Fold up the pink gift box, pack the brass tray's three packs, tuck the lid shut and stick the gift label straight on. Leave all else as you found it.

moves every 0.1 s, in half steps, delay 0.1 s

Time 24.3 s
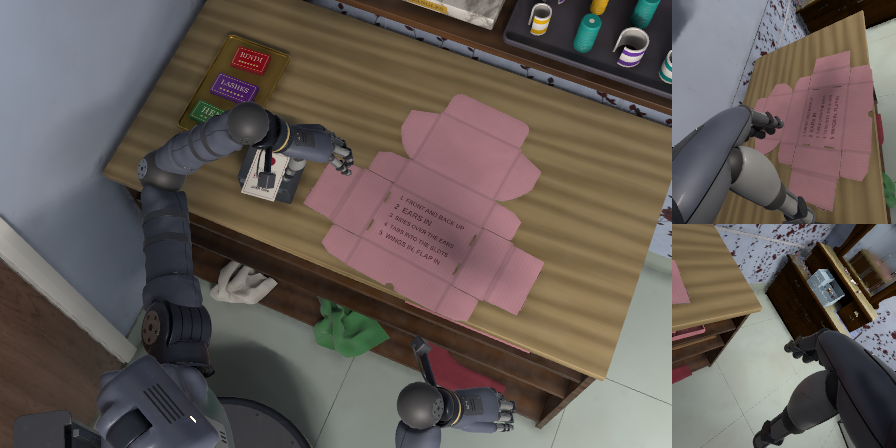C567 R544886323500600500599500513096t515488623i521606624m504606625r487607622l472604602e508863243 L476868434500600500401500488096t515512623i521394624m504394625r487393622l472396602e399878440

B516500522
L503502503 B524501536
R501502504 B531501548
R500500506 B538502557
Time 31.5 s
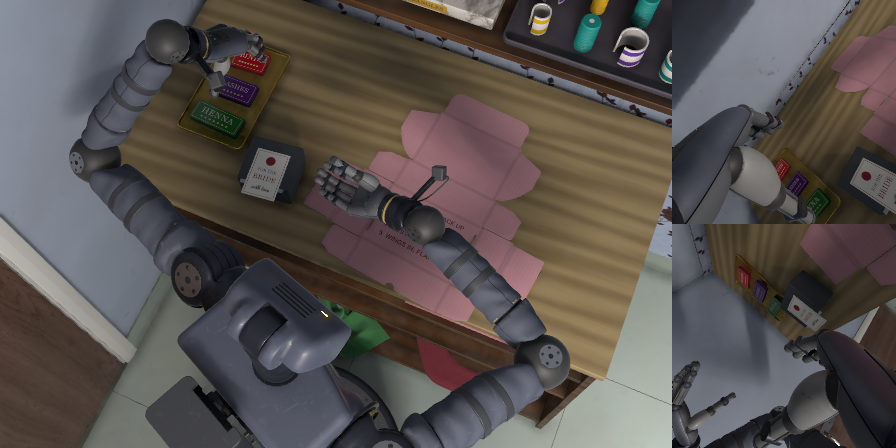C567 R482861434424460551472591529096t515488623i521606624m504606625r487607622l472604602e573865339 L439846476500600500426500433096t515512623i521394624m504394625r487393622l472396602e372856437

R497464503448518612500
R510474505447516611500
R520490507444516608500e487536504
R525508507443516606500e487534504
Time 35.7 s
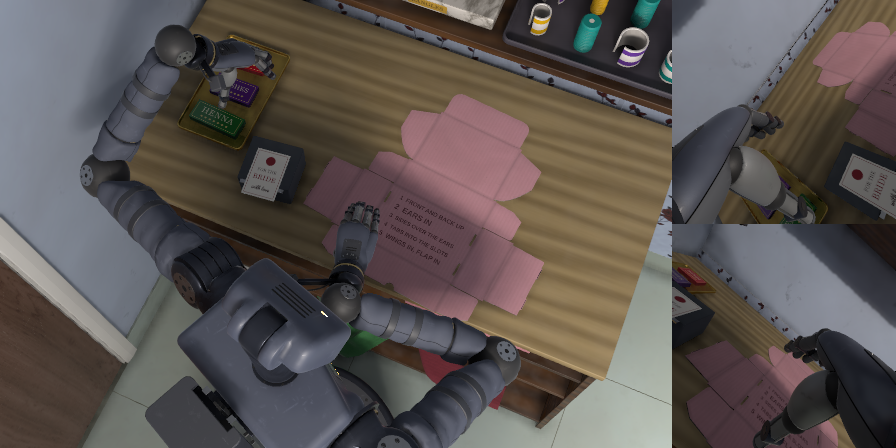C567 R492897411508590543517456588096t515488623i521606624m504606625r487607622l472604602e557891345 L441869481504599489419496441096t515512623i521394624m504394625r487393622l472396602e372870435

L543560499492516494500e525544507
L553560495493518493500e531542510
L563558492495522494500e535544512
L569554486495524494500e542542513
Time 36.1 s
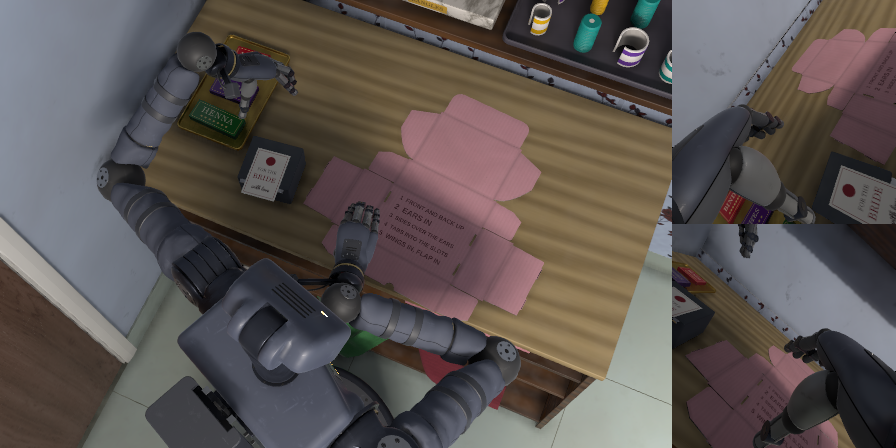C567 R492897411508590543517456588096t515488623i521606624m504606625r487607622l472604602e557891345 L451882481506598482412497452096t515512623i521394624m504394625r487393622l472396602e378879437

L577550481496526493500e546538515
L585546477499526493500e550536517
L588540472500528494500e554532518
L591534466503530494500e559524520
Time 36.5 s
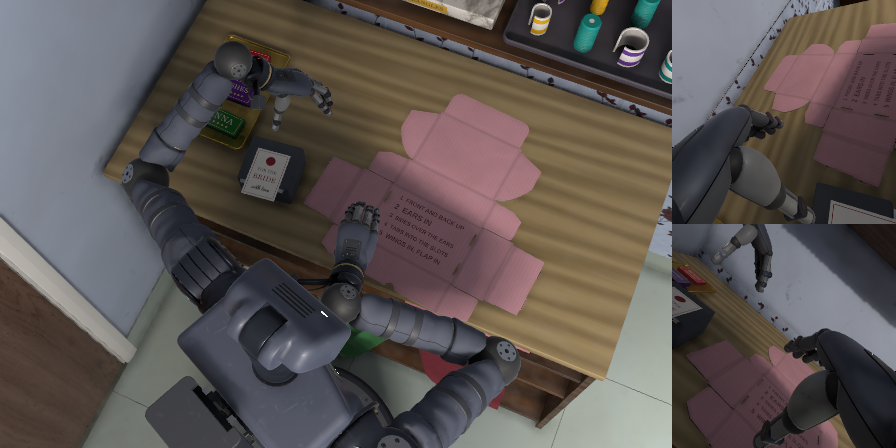C567 R492897411508590543517456588096t515488623i521606624m504606625r487607622l472604602e557891345 L469892476506598479404500471096t515512623i521394624m504394625r487393622l472396602e388887441

L592528462503530494500e559518520
R500500497 L591522458503530494500e560514521
L589518455506532495500e560508521
L586512454509530495500e559502520
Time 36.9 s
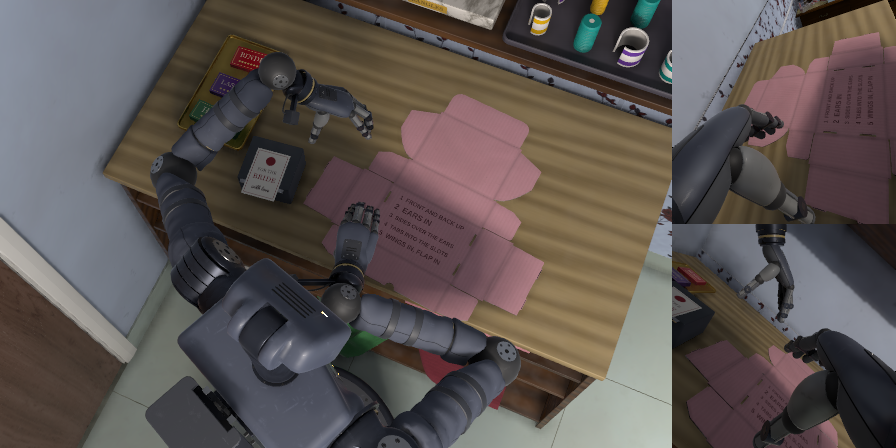C567 R492897411508590543517456588096t515488623i521606624m504606625r487607622l472604602e557891345 L489898468504598480400503495096t515512623i521394624m504394625r487393622l472396602e401891445

L580508454510528496500e557496518
L572506454510528499500e553492517
R500500500 L564504455510526499500e550490517
L557502459510524499500e545490513
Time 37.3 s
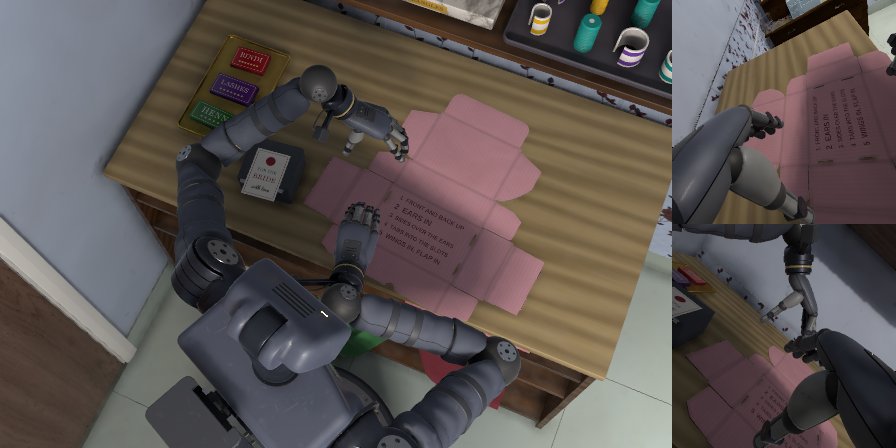C567 R492897411508590543517456588096t515488623i521606624m504606625r487607622l472604602e557891345 L506900458502599487402504517096t515512623i521394624m504394625r487393622l472396602e414891450

L550502463510522499500e541486512
L543502467510520499500e535484512
L535500471510518499500e531486510
L528500474508514500500e525488507
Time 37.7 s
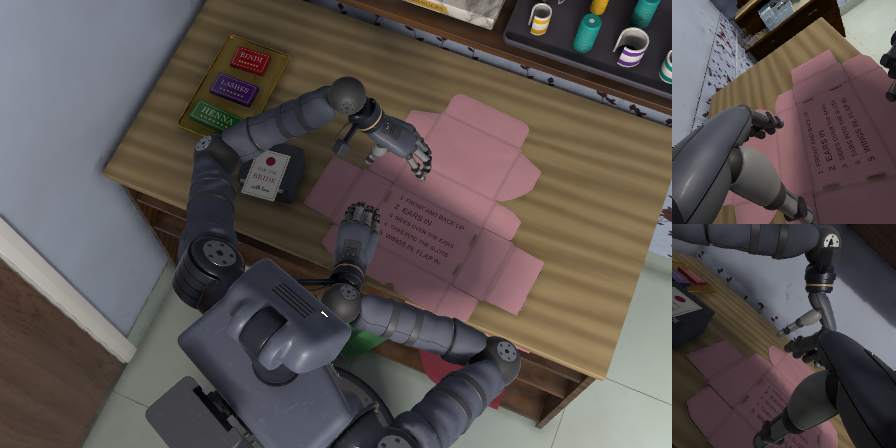C567 R492897411508590543517456588096t515488623i521606624m504606625r487607622l472604602e557891345 L516901451500600495406502533096t515512623i521394624m504394625r487393622l472396602e423887453

L522500480507510499500e521488505
L518500484504508499500e514492503
L512500489503506500500e513494502
L506500495
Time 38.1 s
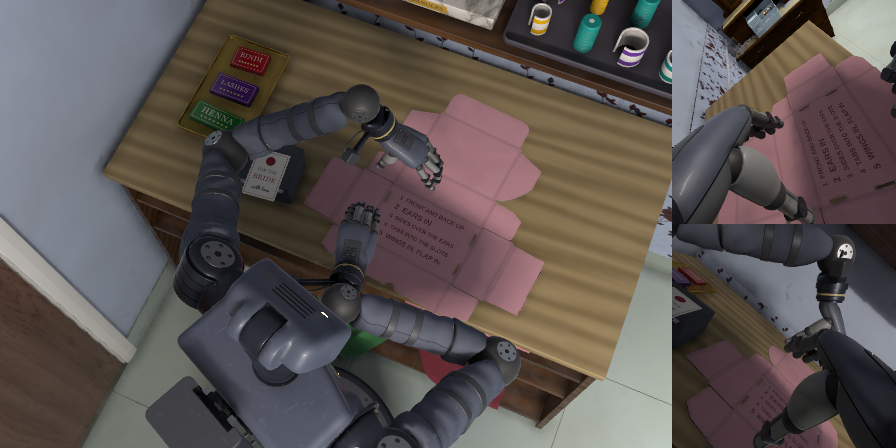C567 R492897411508590543517456588096t515488623i521606624m504606625r487607622l472604602e557891345 L521901447500600499409500541096t515512623i521394624m504394625r487393622l472396602e428885454

hold
hold
hold
R500508500t500501500r500497500l500498501 L500530500t500499500i500501500r500503500l500502501
R500516500t500508502i500496501m500498500r500494500l500496502 L500564500t500492502i500504501m500502500r500505500l500503502
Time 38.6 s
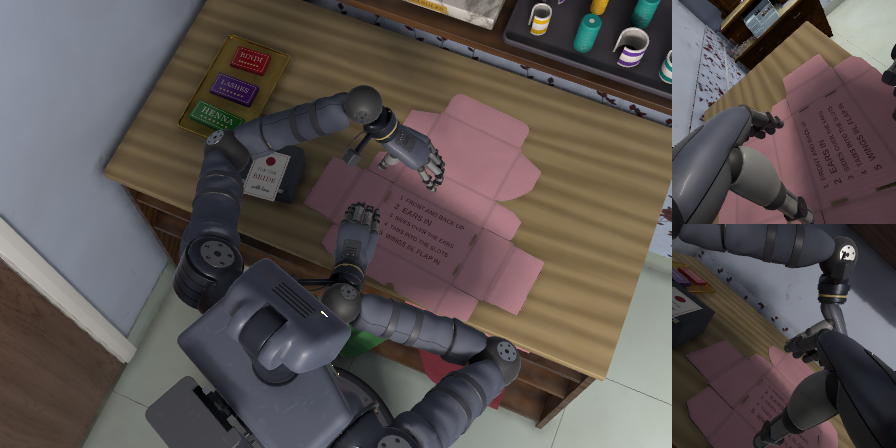C567 R492897411508590543517456588096t515488623i521606624m504606625r487607622l472604602e557891345 L521901447500600500409500541096t515512623i521394624m504394625r487393622l472396602e429885454

R500520500t500503501i500497501m500497500r500497500l500498501 L499578501t500497501i500502501m500503500r500503500l500502501
R500520500t500506501i500494501m500495500r500495500l500499501 L499576501t500491502i500506501m500502500r500505500l500504502
R500518500i500495500m500495500r500496500 L499576499t500483502i500510502m500504500
R501518499t500505500i500495500m500495500r500495500l500496502 L500570497t500498500i500503500m500505500
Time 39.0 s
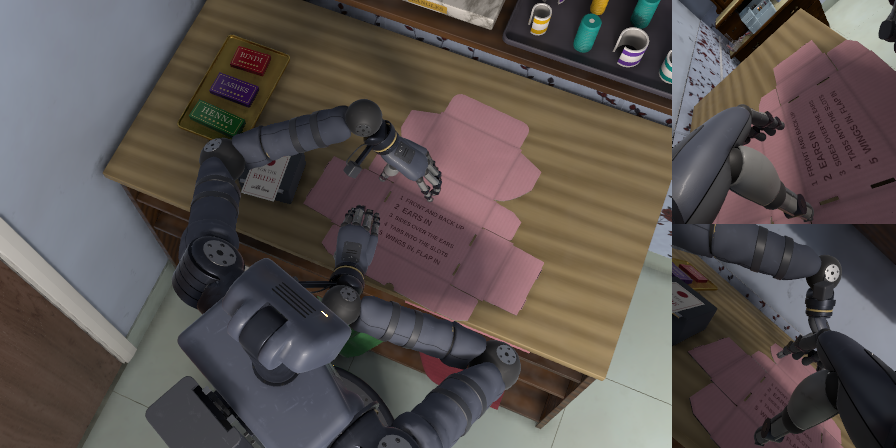C567 R492900411508590543517456588095t515493624i521602625m504603625r488602622l472602604e557893344 L521916447500600500409500541095t515507625i521398625m504396625r488398622l472400605e426891451

R501518499t500504500i500496500m500495500r500495500l500498501 L500542500t500502500i500499500m500501500l500498499
R500520500t500504500i500495500m500495500r500495500l500495502 L500514500t500493500i500505500m500504500
R500520500t500504500i500495500m500495500r500495500l501494503 Lt500504499i500499500m500502500
R499518499t500504500i500496500m500495500r500495500 Li500498499m500502500
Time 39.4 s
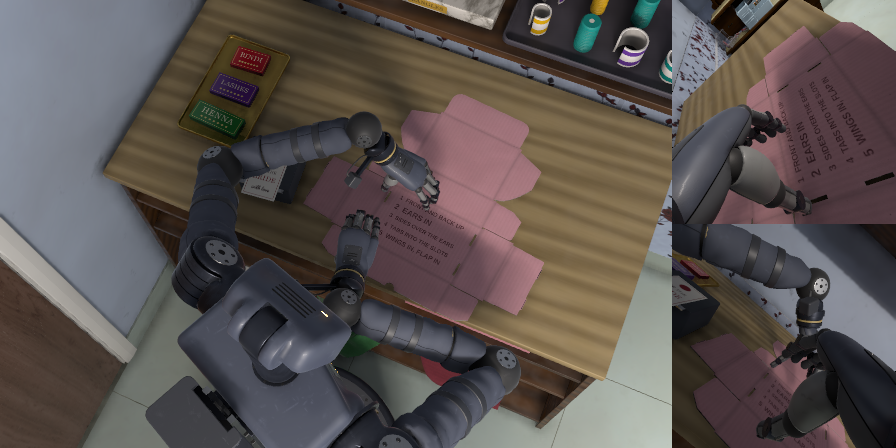C567 R492905411508590543517456588082t515499625i521595626m504597625r488595622l472598605e557895342 L521926447500600500409500541084t515500626i521403626m504400625r488401622l473403606e424894449

R499518499t500504500i500495500m500495500r500495500l500495502
R500518500t500504500i500495500m500495500r500495500l500494502e502502496
R500518500i500495500m500495500r500495500
R500518500t500503500i500495500m500495500r500495500l500494501
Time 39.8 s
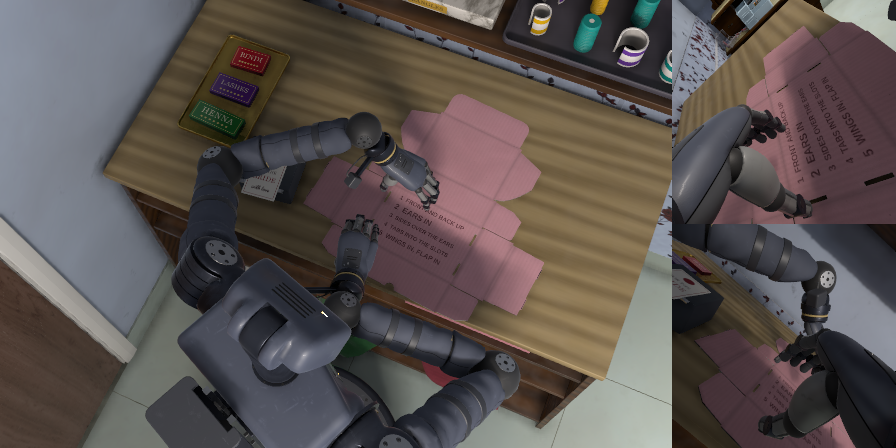C567 R492909411508590543517456588071t515504625i521588625m504591625r488589622l472591609e558897340 L521926447500600500409500541088t515505625i521401625m504402625r488401622l473403606e424894449

R500520500t500503500i500495500m500495500r500495500
R500520500t500507500i500495500m500495500r500495500l500496500
R500518500t500503500i500495500m500495500r500495500l500497500
R500518500t500507500i500495500m500495500r500495500l500497500
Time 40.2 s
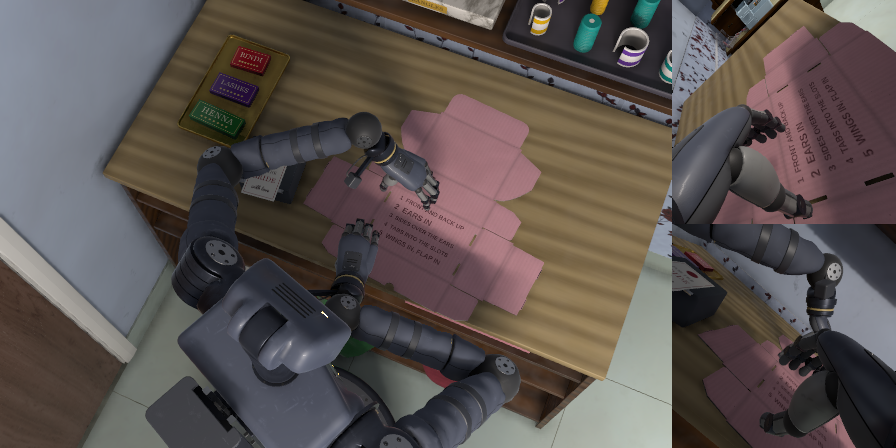C567 R492913411508590543517456588061t515508625i521582625m504585625r488583622l472584610e558898339 L521926447500600500409500541088t515505625i521401625m504402625r488401622l473403606e424894449

R500518500t500504500i500495500m500495500r500496500l500497500
R500518500t500507500i500495500m500495500r500495500l500497500
R500518500t500504500i500495500m500495500r500495500l500497500
R501518499t500507500i500495500m500495500r500495500l500497500e502502496
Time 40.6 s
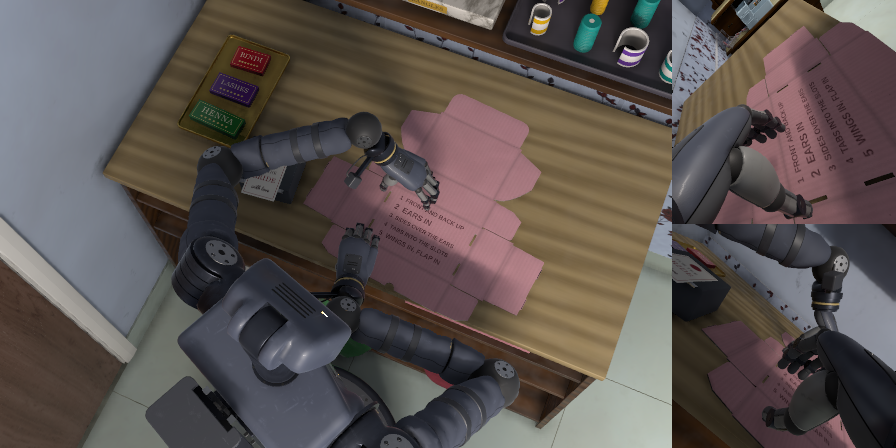C567 R492917411508590543517456588048t515514625i521576625m504578625r488577622l472580610e557900337 L521926447500600500409500541088t515505625i521401625m504402625r488401622l473403606e424894449

R501520499t500504500i500495500m500495500r500495500l500497500e503500497
R500518500t500505500m500495500l500497500e500504494
R500510500t500504499m500499500l500495500
Rt500512498i500494499m500497500
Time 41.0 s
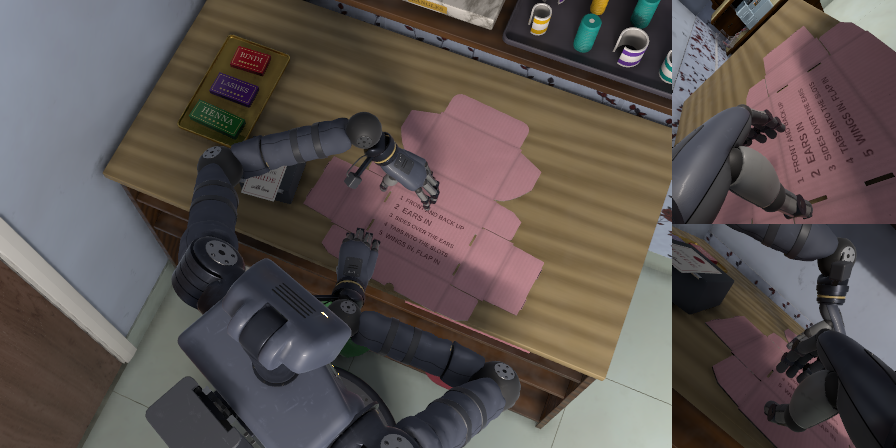C567 R492921411508590543517456588036t515520625i521570625m504572625r488571622l472577610e558901336 L521926447500600500409500541088t515505625i521401625m504402625r488401622l473403606e424894450

Rt500502500i501500500m500499500l500499500
Rt500504499i500498499m500498499l500499500
R500502500t500496501i500503500m499500500 L500504500
R500518500 L500528497
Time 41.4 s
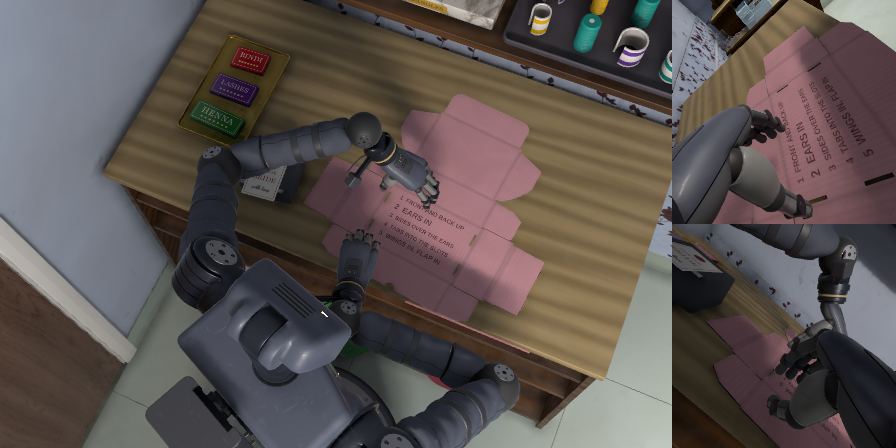C567 R492922411508590543517456588028t515526624i521568625m504570625r488570622l472573610e558901335 L521926447500600500409500541088t515505625i521401625m504402625r488401622l473403606e424894449

R501532499m500500501 L500550497
R500524497 L500550497
R500508500 L500536500
L500528500
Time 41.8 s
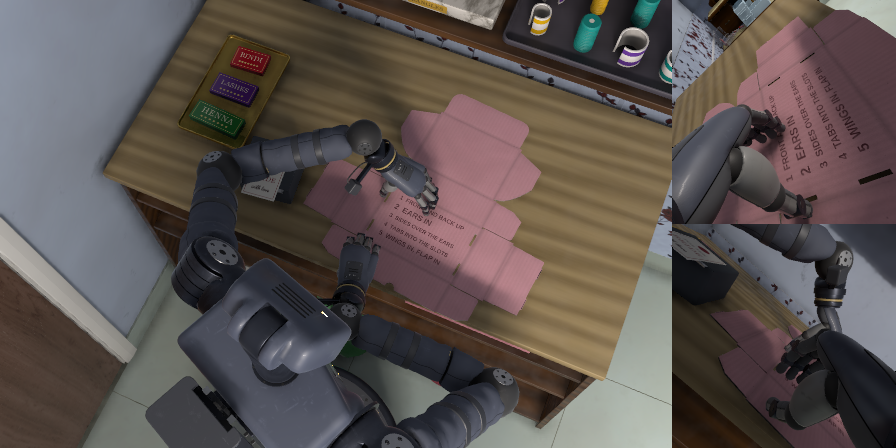C567 R492926411508590543517456588031t515524625i521570625m504570626r488570622l472573610e557903333 L521934446500600500409500541088t515505625i521401625m504402625r488401622l473403606e423897448

L497536500
L497538500t500499500m499498501
hold
L494538503498502504500t501496500m499495502
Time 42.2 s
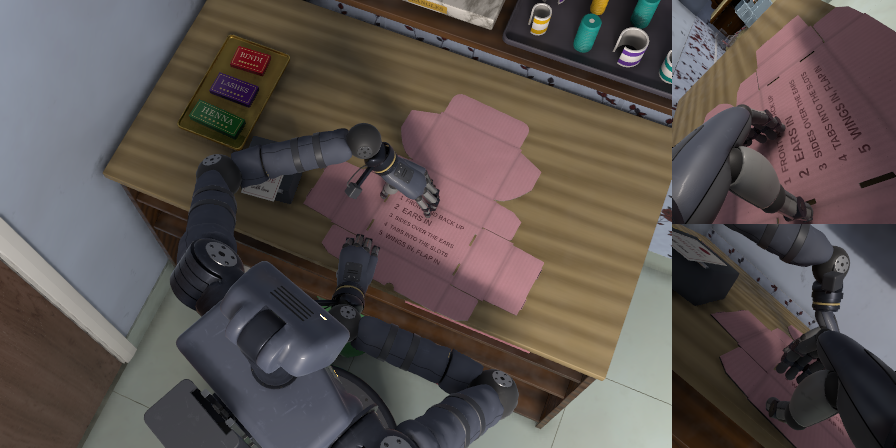C567 R492926411508590544517456588031t515524625i521570625m504570626r488570622l472573610e557903333 L522935446502600501409501541090t515508624i521401625m504405624r488401622l473403606e423898447

Lt501495501
Lm499494502
Lt500494501m499493502
Lt500494501
Lt500493502m499492503
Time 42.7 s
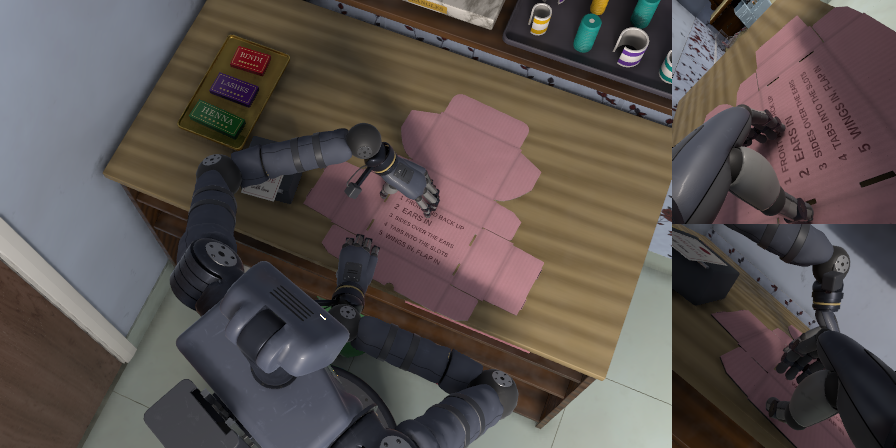C567 R492926411508590544517456588031t515524625i521570625m504570626r488570622l472573610e557903333 L522934446502600501409502542090t515508623i521401625m504404624r488401622l473402606e423898447

R505502509 Lm499492503
Lt500493502m499491503
Lt500493501m499491502
Lt500493501m499491501
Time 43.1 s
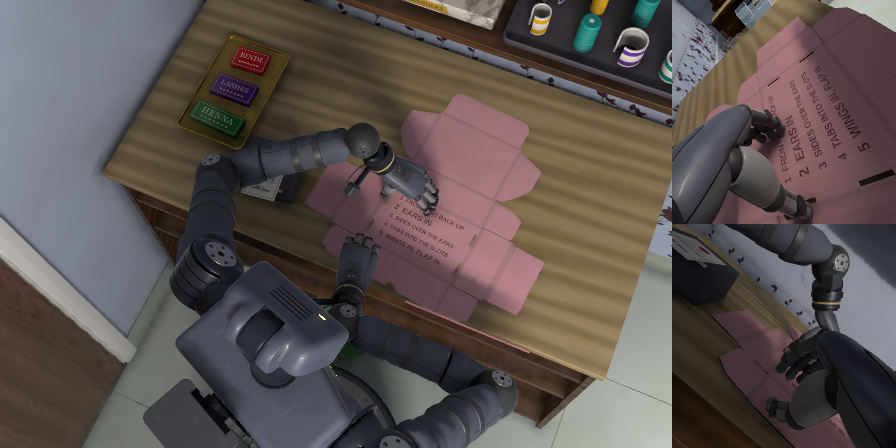C567 R492926411508590544516456588031t515524625i521570625m504570626r488570622l472573610e557903333 L522934446503600501409502542089t515506624i521401625m504404626r488401622l473402606e423898447

Lt500493501m499490501
R505506506
R505528506 Lt500493501
R505546506e499510490 Lm499490500
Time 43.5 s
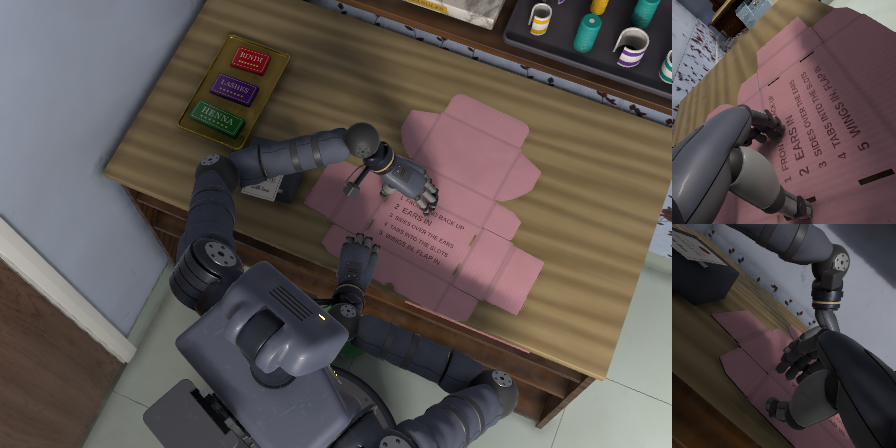C567 R492927412508590544516456588031t515524625i521570625m504570626r488570622l472573610e557903333 L521934446503600501409502542088t515506624i521401625m504403626r488401622l473402606e423898447

R505536506 Lt500493501m498489500
R509514510 Lt500492501
R513504518
R517504525t499499500 Lm498489500
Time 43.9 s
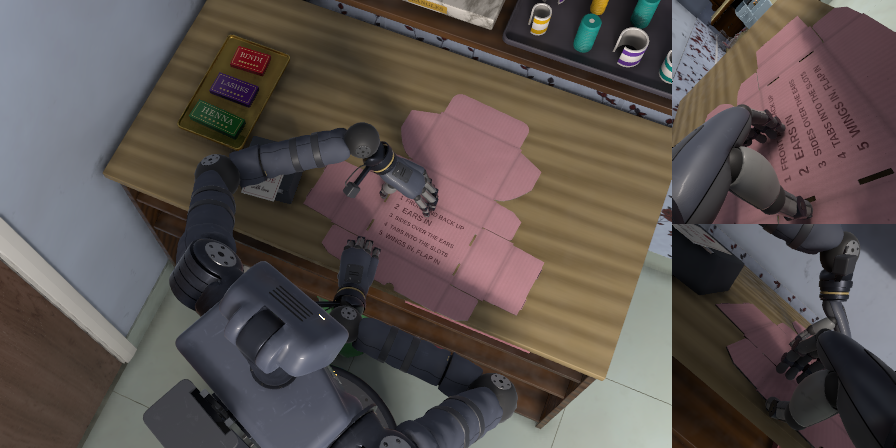C567 R492932412508590544516456588031t516524624i521570625m504570626r488570622l472573610e557905332 L521934446503600501409502542088t515505624i521401625m504402625r488401622l473402606e423898447

R519504526
R520506528t498504499 Lt500493502
R517502522t497508499 Lt501493502m499489500
R515494516t496512499
